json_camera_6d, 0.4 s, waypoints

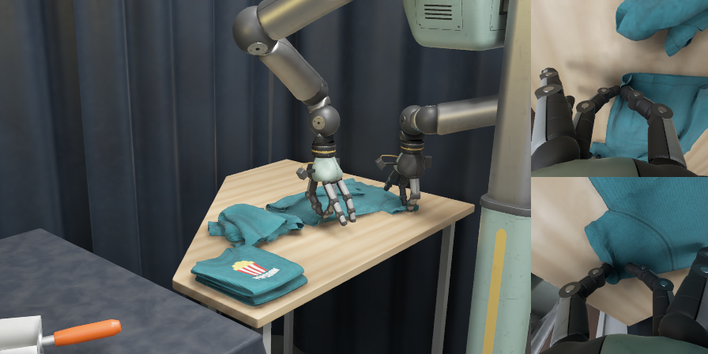R 388 72 1810, -1 95 31, -18 -31 93, 18, tips 0 -20 144, 23 102 129, 0 16 146, -23 102 129. L 145 88 1671, 1 97 25, -68 -18 71, 0, tips 0 11 144, 23 -89 140, 0 -5 148, -23 -78 145. Base. Camera 1353, 1 -96 -29
{"right": {"position": [0.388, 0.072, 1.810], "rotation": [-0.984, 0.044, -0.172, -0.178, -0.310, 0.934], "gripper": 0.018, "thumb": [0.000, -0.020, 0.144], "index": [0.023, 0.102, 0.129], "middle": [0.000, 0.016, 0.146], "ring": [-0.023, 0.102, 0.129]}, "left": {"position": [0.145, 0.088, 1.671], "rotation": [-0.737, 0.175, -0.653, -0.676, -0.181, 0.714], "gripper": 0.000, "thumb": [0.000, 0.011, 0.144], "index": [0.023, -0.089, 0.140], "middle": [0.000, -0.005, 0.148], "ring": [-0.023, -0.078, 0.145]}, "base": [0.000, 0.000, 0.000]}

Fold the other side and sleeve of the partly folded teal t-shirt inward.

{"right": {"position": [0.387, 0.073, 1.815], "rotation": [-0.984, 0.046, -0.172, -0.178, -0.312, 0.933], "gripper": 0.006, "thumb": [0.000, -0.014, 0.145], "index": [0.023, 0.102, 0.130], "middle": [0.000, 0.009, 0.146], "ring": [-0.023, 0.102, 0.129]}, "left": {"position": [0.144, 0.088, 1.671], "rotation": [-0.737, 0.175, -0.653, -0.676, -0.181, 0.714], "gripper": 0.000, "thumb": [0.000, -0.015, 0.130], "index": [0.023, -0.089, 0.140], "middle": [0.000, 0.035, 0.117], "ring": [-0.023, -0.078, 0.145]}, "base": [0.000, 0.000, 0.000]}
